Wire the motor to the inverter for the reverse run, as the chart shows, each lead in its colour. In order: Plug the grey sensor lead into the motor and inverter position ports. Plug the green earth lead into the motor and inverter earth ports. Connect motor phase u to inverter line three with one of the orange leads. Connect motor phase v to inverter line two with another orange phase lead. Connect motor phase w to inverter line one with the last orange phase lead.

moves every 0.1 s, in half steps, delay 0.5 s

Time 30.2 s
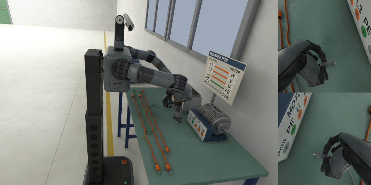C526 R593688528515585550490552415000t517541607i525563609m506545564r487542557e558587461 L581689567526586456548449428000t516460607i525439609m506454562r486457556e531592625

R531500508 L539500513500496502500
R532500506500500498500 L539498513500496502500
R530500506 L539498511
R528500505502502498500 L535498510500498500500
R524500505 L530500506
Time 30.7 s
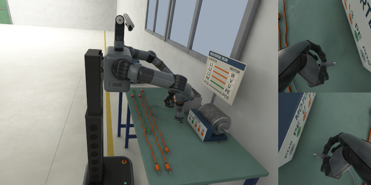C526 R598689529516585550490552415000t517541607i525563609m506545564r486543557e558588463 L588689569525586457550450429000t516460607i525438609m506454563r486457555e533593623

R518500504 L524500505
R516498504 L518498502
R514498502 L514498504
R512500503 L512498501
R512500501 L514500502
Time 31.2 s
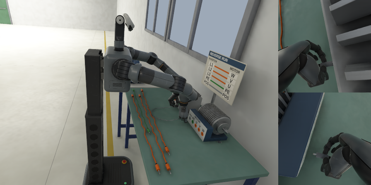C526 R607689531517584551490553416000t517541607i525563609m506545563r486543557e558591467 L599689572525587457552451431000t516460607i525438609m506454563r486457555e535595618

R516500504 L518500502t504488493i499512494m500501501r500500501
R520500504 L520500504t504486492i499514492
R520500504t508519487 L519500506t505484491i499516491
R521498507 L522500505t507483489i499518489
R523496507 L524500505t508482488i499520487
